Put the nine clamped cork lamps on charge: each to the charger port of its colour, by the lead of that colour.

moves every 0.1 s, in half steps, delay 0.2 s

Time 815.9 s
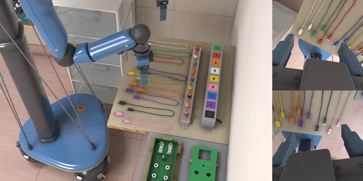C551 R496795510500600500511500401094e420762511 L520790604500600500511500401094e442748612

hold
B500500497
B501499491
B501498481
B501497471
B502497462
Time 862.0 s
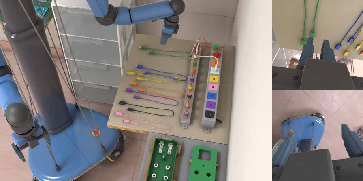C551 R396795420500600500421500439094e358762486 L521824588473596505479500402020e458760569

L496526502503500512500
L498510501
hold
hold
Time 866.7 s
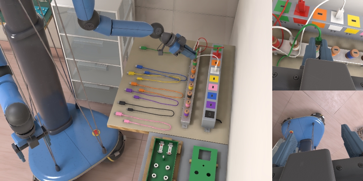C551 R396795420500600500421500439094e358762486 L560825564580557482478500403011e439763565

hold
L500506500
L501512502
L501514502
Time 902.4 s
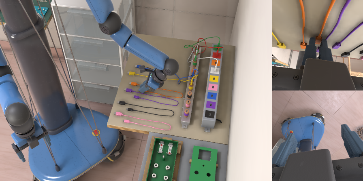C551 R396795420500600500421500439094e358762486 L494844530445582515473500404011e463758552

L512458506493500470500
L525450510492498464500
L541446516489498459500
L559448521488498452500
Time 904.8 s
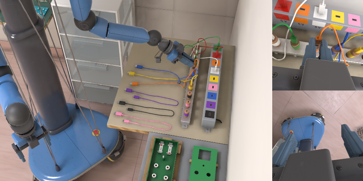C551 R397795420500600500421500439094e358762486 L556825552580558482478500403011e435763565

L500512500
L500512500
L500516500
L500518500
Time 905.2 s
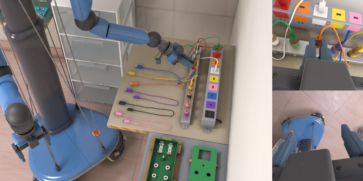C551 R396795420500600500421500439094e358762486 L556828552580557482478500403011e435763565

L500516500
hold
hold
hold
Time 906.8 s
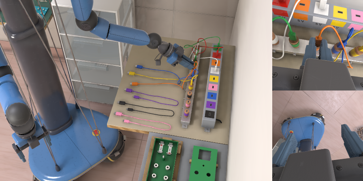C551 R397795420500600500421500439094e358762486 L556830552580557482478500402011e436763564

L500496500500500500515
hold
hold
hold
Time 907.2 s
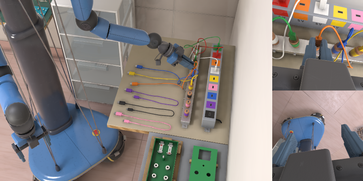C551 R397795420500600500421500439094e358762486 L556829552580558482478500402013e436763564

L496498500
L484490503
L471480505501500502500
L464470504503500516500
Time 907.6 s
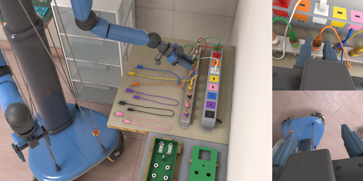C551 R396795420500600500421500439094e358762486 L556828552580558482478500402026e436763565

L461466501507500534500
L453466498511500546500
L445468495513500551500
L433476490514500553500
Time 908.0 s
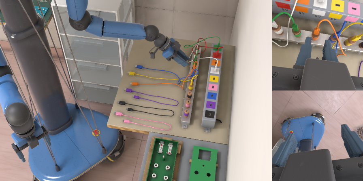C551 R396795420500600500421500439094e358762486 L547822552569571484478500403026e429763565

L422482484512500554500
L409492477512500554500
L401502469513502556500
L396516467513502556500
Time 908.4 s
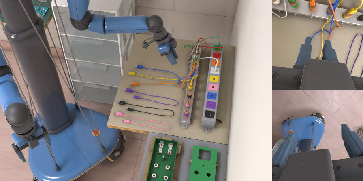C551 R397795420500600500421500439094e358762486 L532817549536593492478501402026e431763565

L393526466512500554500
L398538467512500554500
L408546469512502554500
L431548475511502550500
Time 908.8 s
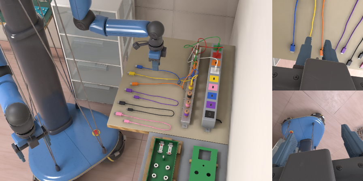C551 R396795420500600500421500439094e358762486 L509821542497600502477501403026e434763565

L455546484509500542500
L476538491506500531500
L488526494503500521500
L495512498501500511500
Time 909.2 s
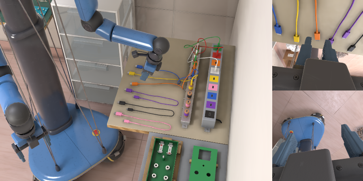C551 R396795420500600500421500439094e358762486 L497830538467594509477501403026e443763562

L498502501500500504500
hold
L500500500
L498502501500498500497
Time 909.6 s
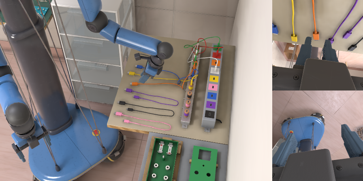C551 R397795420500600500421500439094e358762486 L495834538457590510476500403026e448762560

L485510505501492506500
L472518511502484513500
L470522512503480516500
L474524510503478516500
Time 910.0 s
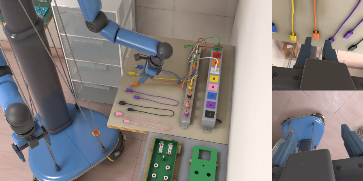C551 R396795420500600500421500439094e358762486 L494835538455589510479500402026e448762560

L478526506502482513500
L484528503500488509500
L489526501500494504500
L494520501
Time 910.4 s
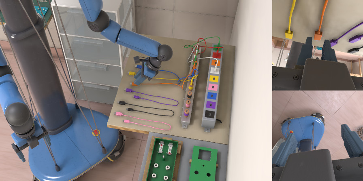C551 R396795420500600500421500439094e358762486 L487841540444583503495500400023e449762560

L496510502
L498502501
L500500500
hold
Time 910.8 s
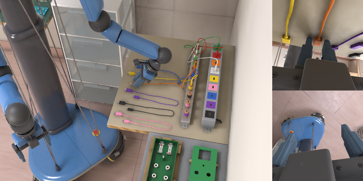C551 R397795420500600500421500439094e358762486 L486845540443582502497500400023e451762560

L500500500500500500477
hold
hold
hold
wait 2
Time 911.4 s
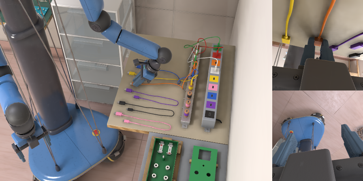C551 R397795420500600500421500439094e358762486 L486845540443582502497500400015e451762560

L500496500499500498500
L503482501500502491500
L505462502499502483500
L517444503496502473500
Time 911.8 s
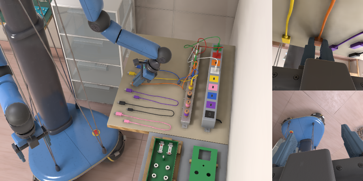C551 R397795420500600500421500439094e358762486 L486844540444583502496500400015e450762560

L530432503495504467500
L552428506495504462500
L572428508494504459500
L588436509494504459500
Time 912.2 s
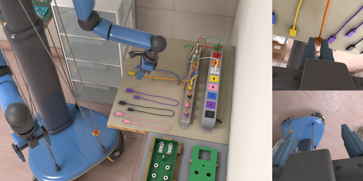C551 R396795420500600500421500439094e358762486 L490833541460592501494499400015e439763564

L596446510495504461500
L602454509495504462500
L603462511496504464500
L605468512496502464500
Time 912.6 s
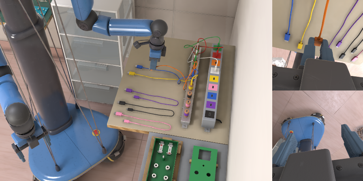C551 R397795420500600500421500439094e358762486 L511818543493600497490496401015e437763564

L608472513495502462500
L609480515495504462500
L607486516494504465500
L608490517494504465500
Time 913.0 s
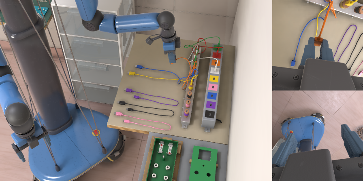C551 R396795420500600500421500439094e358762486 L531812546517598494487496401015e443763563

L609496519495504462500
L608504522495502461500
L607512525494502459500
L601522527494504454500
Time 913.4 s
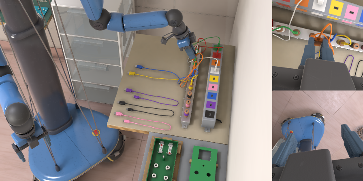C551 R397795420500600500421500439094e358762486 L558810550545589489483497402015e451762563

L591532528493506452500
L567538524494504454500
L544540519495502461500
L522540514498500477500
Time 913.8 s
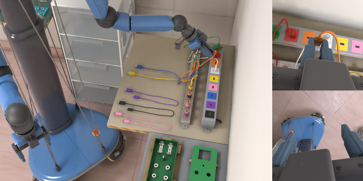C551 R397795420500600500421500439094e358762486 L579815556571568483478499402015e458760565

L509534509
L502520504
hold
hold
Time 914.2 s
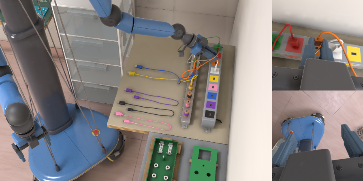C551 R397795420500600500421500439094e358762486 L584823559580557482478500402015e463759566

hold
L500506500
L500514500
L502516499
L500516500
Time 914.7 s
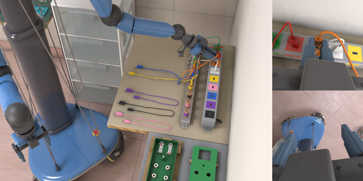C551 R396795420500600500421500439094e358762486 L584823559580557482478500402015e464759566

L500522500
L498530501
L498536501499500503500
L497540499
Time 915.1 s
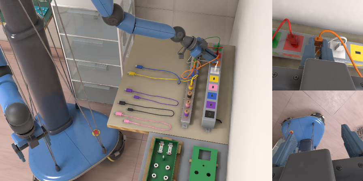C551 R396795420500600500421500439094e358762486 L584826559581557482478500402015e466758566

L497540499
L497530499
L497514499
L497500499
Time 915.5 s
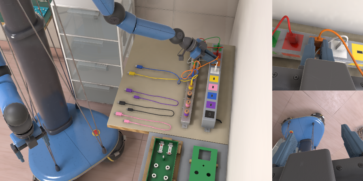C551 R396795420501600500421500439094e358762486 L584828559582555482478500402015e468757566

L497498499
hold
L498498501500500500500
hold
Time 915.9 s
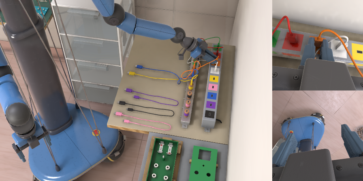C551 R397795420500600500421500439094e358762486 L584828559580557482478500402015e466758566

hold
L500500500
hold
hold
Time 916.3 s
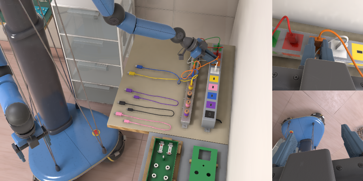C551 R397795420500600500421500439094e358762486 L584828559580557482478500402015e466758566

hold
L500500500500500500511
hold
hold
hold
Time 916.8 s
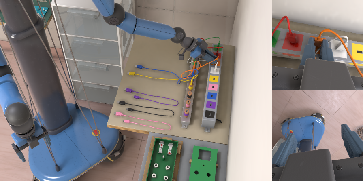C551 R397795420500600500421500439094e358762486 L584828559580557482478500402015e466758566

hold
hold
L498498501
L487488502
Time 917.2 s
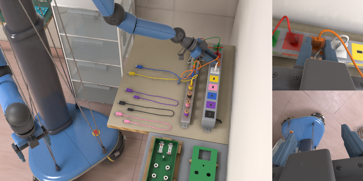C551 R396795420500600500421500439094e358762486 L584828559580557482478500402026e467758566

L473476504
L464464504502500513500
L458456505505500529500
L445450506509498542500
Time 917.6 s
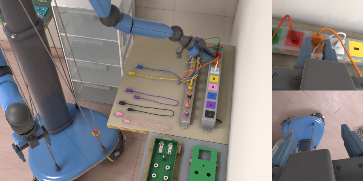C551 R397795420500600500421500439094e358762486 L581825559579558482478500403026e462759566

L429448505510498549500
L412452502511496550500
L400460499511496550500
L390472497509498547500
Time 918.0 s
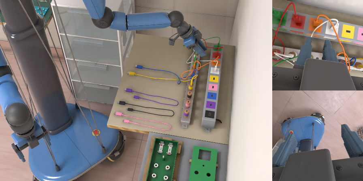C551 R396795420500600500421500439094e358762486 L567814560558581487479499402026e454761565

L387484494508500545500
L384496493507500543500
L386504492507500539500
L386514492506500537500
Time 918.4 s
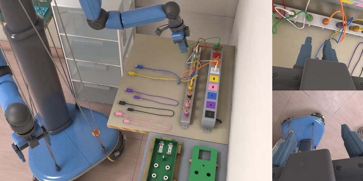C551 R396795420500600500421500439094e358762486 L543808559528596494482499402026e449762564

L387522491506500537500
L390530492506498537500
L393538493506498537500
L397550493505500538500
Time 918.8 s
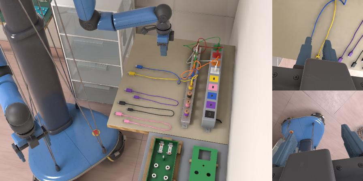C551 R396795420500600500421500439094e358762486 L519812558501600499483500401026e440763564

L406560494505500539500
L427562495506500537500
L449562495506498532500
L472554498505498524500
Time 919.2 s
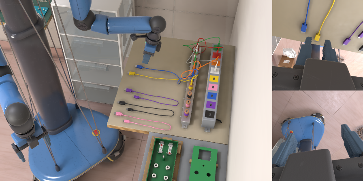C551 R396795420500600500421500439094e358762486 L497823556473596504484500401026e434763565

L488540499503500516500
L496520500501500511500
hold
L500500500
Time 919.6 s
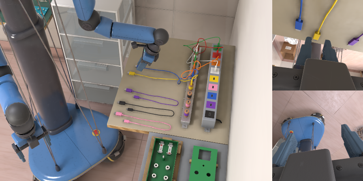C551 R397795420500600500421500439094e358762486 L492834556457590507485500401026e439763564

hold
L500500500500500500497
L486512502503504505497
L467528505504510514500
